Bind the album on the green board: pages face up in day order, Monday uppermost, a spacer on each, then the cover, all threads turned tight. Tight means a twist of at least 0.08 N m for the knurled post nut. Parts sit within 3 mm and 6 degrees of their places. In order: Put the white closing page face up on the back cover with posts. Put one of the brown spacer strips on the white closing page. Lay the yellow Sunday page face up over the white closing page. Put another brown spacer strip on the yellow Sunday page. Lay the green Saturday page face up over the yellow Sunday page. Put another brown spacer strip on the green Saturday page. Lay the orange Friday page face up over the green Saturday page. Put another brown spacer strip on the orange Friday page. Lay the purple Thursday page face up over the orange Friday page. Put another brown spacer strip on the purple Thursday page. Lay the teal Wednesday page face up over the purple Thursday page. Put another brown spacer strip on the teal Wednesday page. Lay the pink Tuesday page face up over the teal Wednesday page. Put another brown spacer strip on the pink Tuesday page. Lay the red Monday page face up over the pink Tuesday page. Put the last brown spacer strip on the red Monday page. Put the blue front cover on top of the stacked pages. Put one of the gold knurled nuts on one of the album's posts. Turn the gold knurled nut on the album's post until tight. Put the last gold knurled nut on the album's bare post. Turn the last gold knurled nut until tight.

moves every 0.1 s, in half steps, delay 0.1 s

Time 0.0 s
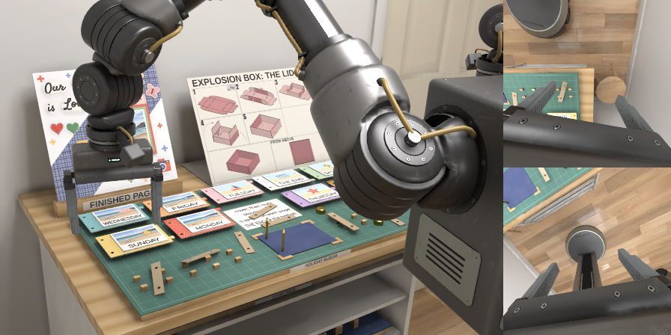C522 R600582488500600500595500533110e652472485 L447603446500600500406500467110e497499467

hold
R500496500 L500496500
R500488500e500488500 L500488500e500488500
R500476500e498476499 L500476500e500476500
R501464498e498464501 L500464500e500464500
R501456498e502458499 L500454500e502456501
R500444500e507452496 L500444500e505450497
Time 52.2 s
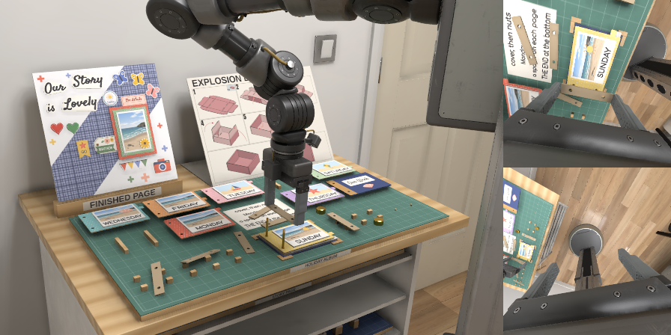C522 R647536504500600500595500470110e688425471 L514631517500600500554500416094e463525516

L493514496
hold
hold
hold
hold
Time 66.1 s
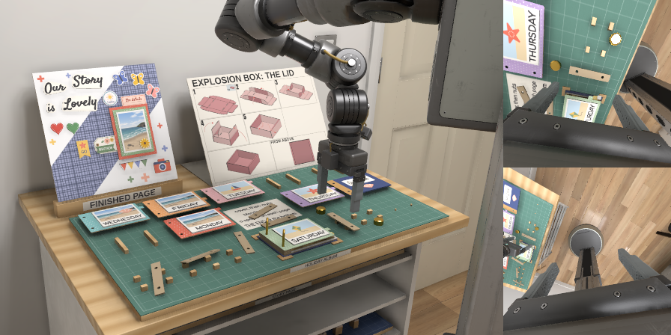C522 R647536504500600500595500470110e688425471 L551634542500600500554500416100e497539550

L507522504
L502514501
L500506500
hold
hold
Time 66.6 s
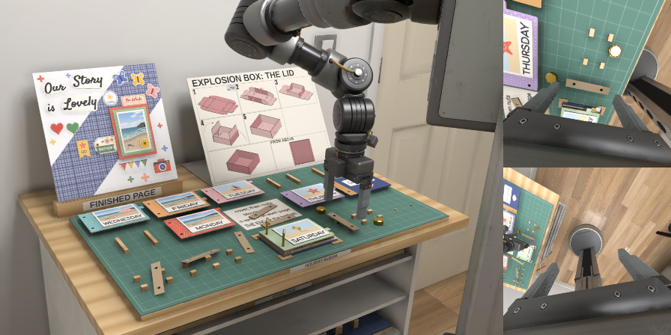C522 R647536504500600500595500470110e688425471 L552638543500600500554500416100e498541550

L501510498500500500504
L499520498
L499532496
L501534498
L501530498
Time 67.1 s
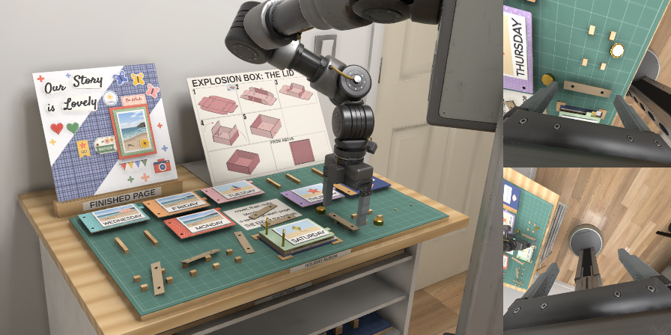C522 R647536504500600500595500470110e688425471 L552644542500600500554500416104e499544549

L502518501
L500508500
hold
L500500500
L501500498500500500484
hold
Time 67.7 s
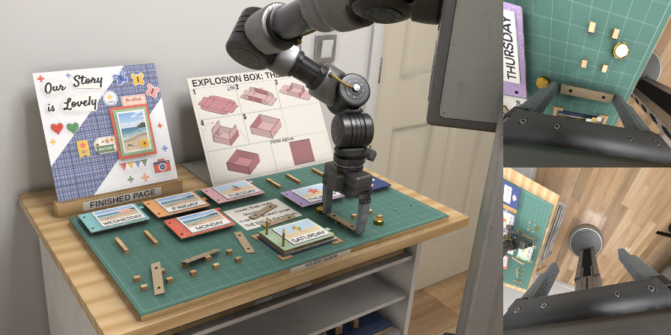C522 R647536504500600500595500470110e688425471 L552646542500600500554500416104e499546549

hold
hold
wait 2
L500488500
L498472499
L493448496
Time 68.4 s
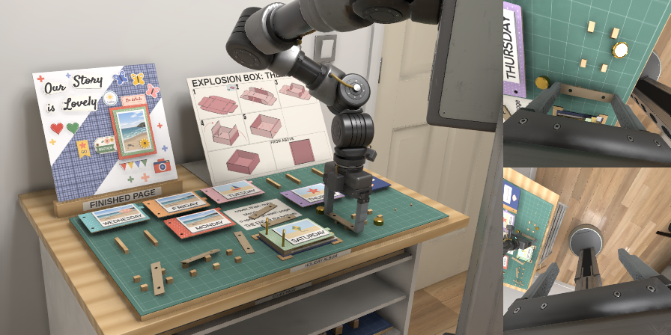C522 R647536504500600500595500470110e688425471 L552645542500600500554500416094e499544549

L483434488
L461438476
L439454460
L418474446
L407488440
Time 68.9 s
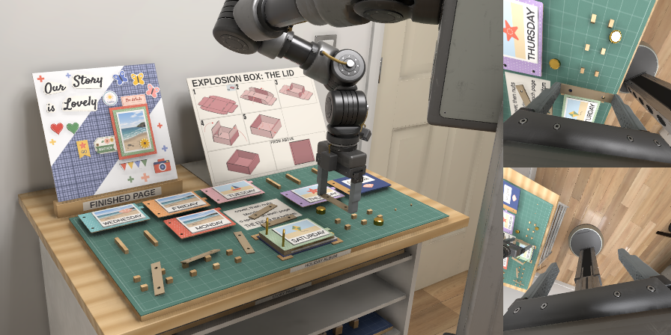C522 R647536504500600500595500470110e688425471 L543631536500600500554500416094e486536543

L405498435
L404500437
L411502442
L422504449
L441508461
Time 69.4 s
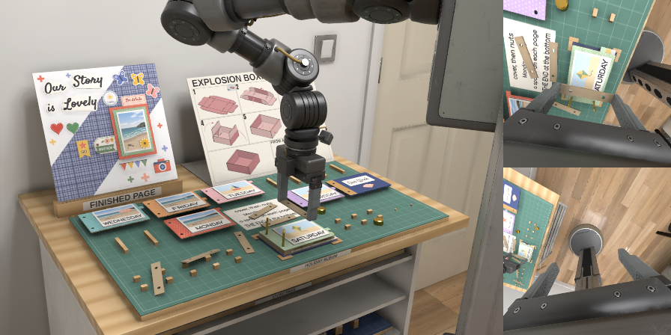C522 R647536504500600500595500470110e688425471 L520631521500600500554500416094e465527520

L461512476
L483514488
L495512496
L500508500
hold
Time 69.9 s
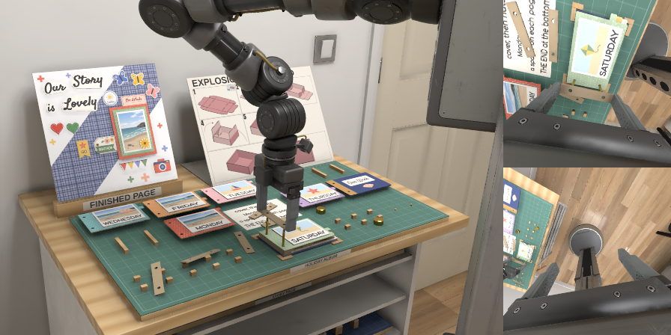C522 R647536504500600500595500470110e688425471 L512634517500600500554500416094e462525515

hold
hold
L502502501
L502506501500498500500
L502510501
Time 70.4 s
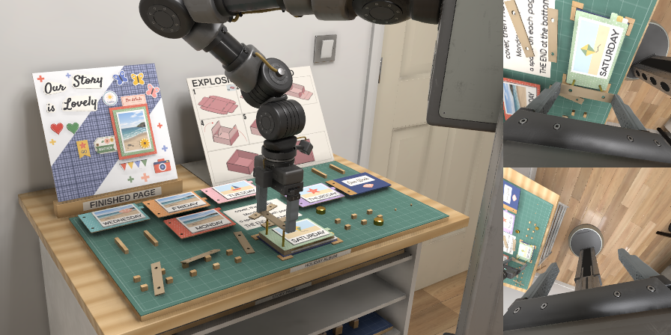C522 R647536504500600500595500470110e688425471 L512634517500600500554500416094e462526515

L500512500
L501516498
L501522498
L500526500
L500530500
